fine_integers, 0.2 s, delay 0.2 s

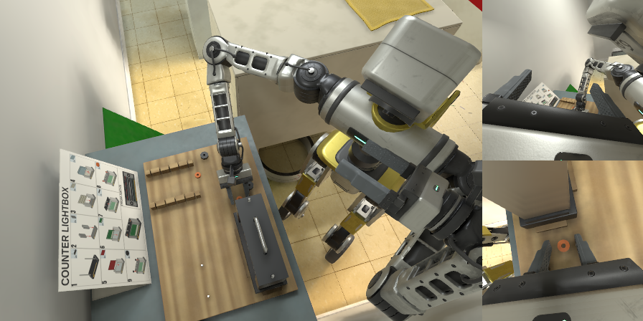R 341 -228 868, 28 47 -84, 86 -51 0, 44. L 298 18 1430, 0 -100 -6, -84 3 -53, 110. Base. Camera 576 43 1845, -31 -34 -89, -69 72 -3
34090,-22778,86812,-24023,-13747,-7167,4409,29773,1840,143024,9197,-16686,15712,11000,0,0,0

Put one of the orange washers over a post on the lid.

34088,-22779,86823,-24024,-13756,-7176,30,29766,1840,143029,9196,-16685,15712,11000,0,0,3
